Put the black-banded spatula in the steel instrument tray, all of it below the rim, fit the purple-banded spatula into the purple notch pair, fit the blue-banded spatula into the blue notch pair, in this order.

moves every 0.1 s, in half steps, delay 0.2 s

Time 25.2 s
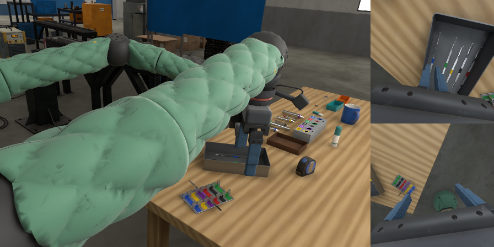C524 R536577386500600500495500400110e460536284 L560633507502599516488516402012e436547521

hold
hold
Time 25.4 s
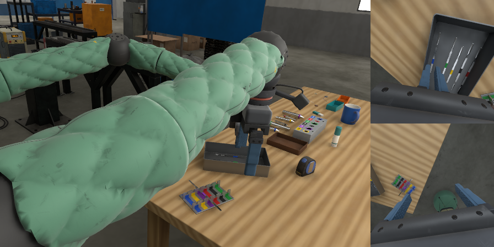C524 R536577386500600500495500400110e460536284 L560633507502599516488516402012e436547521

L496496499
hold
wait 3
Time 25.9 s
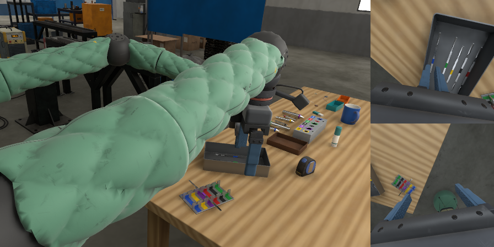C524 R536577386500600500495500400110e460536284 L560633507502599516488516402012e436547521

hold
L497494497
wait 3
L497512500
L499532501
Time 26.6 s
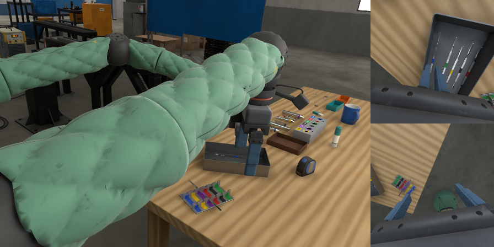C524 R536577386500600500495500400110e460536284 L560633507502599516488516402012e436547521

L499550504
L501554504
